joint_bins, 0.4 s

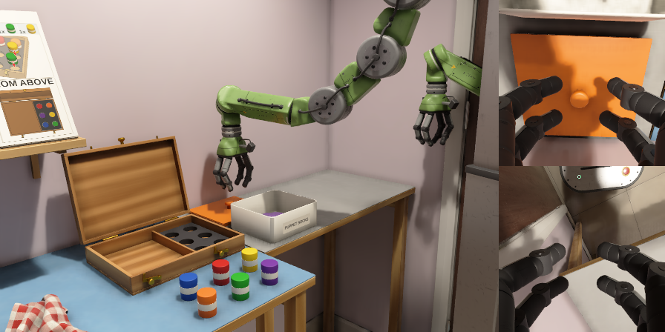R joints -18 -45 50 113 108 161 41, 291 -127 200, 0 0 -100, 8 100 0, 29, tips 18 -22 147, 18 22 146, -18 23 146, -18 -22 146. L joints 37 18 17 62 139 121 31, 467 488 99, -1 -1 -100, -34 94 -1, 41, tips 18 31 146, 18 -26 146, -18 -27 146, -18 26 146. Torso joints 820. Base. Camera -759 970 473, 89 -39 -24, -41 -91 -3

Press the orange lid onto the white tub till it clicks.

128 128 128 129 128 128 128 58 128 128 128 128 128 128 128 128 128 128 128 128 125 152 111 104 142 101 147 79 128 126 129 128 123 129 128 123 129 128 133 129 128 128 128 128
